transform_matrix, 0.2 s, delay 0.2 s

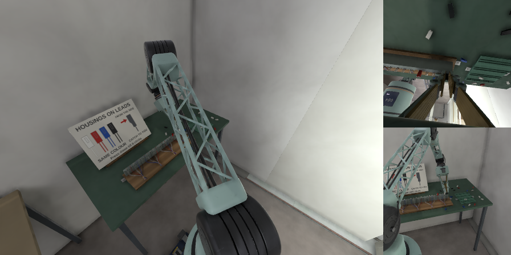R 680 -471 91, -65 -3 -76, 2 -100 2, 10. Camera 34 145 820, 49 -58 -64, -76 -64 0
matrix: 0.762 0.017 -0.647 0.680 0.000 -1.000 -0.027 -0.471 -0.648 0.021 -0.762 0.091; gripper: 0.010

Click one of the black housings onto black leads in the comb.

matrix: 0.772 0.017 -0.636 0.679 0.000 -1.000 -0.027 -0.470 -0.636 0.021 -0.771 0.090; gripper: 0.000
